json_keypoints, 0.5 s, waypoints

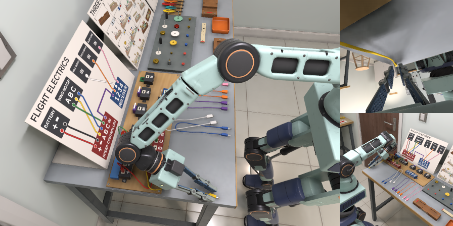R 398 239 27, -83 16 -53, -19 -98 0, 19. Base. Camera 478 473 764, 8 -57 -82, -99 -13 -1
{"arm": {"points": [498.5, 220.1, 90.3, 402.0, 258.4, 27.1, 394.6, 220.1, 27.2]}, "base": [0.0, 0.0, 0.000]}

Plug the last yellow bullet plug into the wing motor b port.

{"arm": {"points": [498.3, 220.6, 85.8, 400.4, 249.1, 21.8, 396.6, 229.4, 22.0]}, "base": [0.1, 0.0, 0.000]}
